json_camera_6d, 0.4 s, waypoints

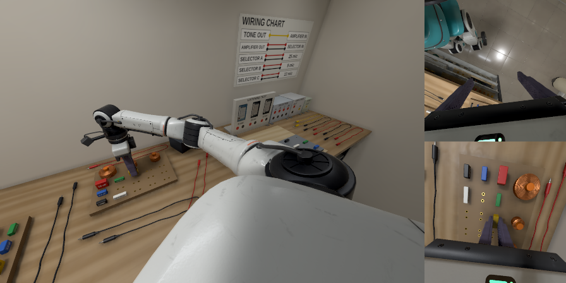R -339 129 609, 0 82 57, -50 -50 71, 14. L -324 345 -124, 0 82 57, -44 51 -74, 128. Base. Head -64 35. Camera 1356, 0 -82 -57
{"right": {"position": [-0.339, 0.129, 0.609], "rotation": [-0.869, 0.282, -0.407, -0.495, -0.496, 0.714], "gripper": 0.014}, "left": {"position": [-0.324, 0.345, -0.124], "rotation": [0.900, 0.248, -0.357, -0.435, 0.514, -0.740], "gripper": 0.128}, "base": [0.000, 0.000, 0.000], "head": [-1.121, 0.607]}

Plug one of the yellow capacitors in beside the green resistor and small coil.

{"right": {"position": [-0.339, 0.138, 0.616], "rotation": [-0.869, 0.282, -0.406, -0.494, -0.497, 0.713], "gripper": 0.000}, "left": {"position": [-0.324, 0.345, -0.123], "rotation": [0.900, 0.248, -0.357, -0.435, 0.514, -0.740], "gripper": 0.128}, "base": [0.000, 0.000, 0.000], "head": [-1.119, 0.607]}
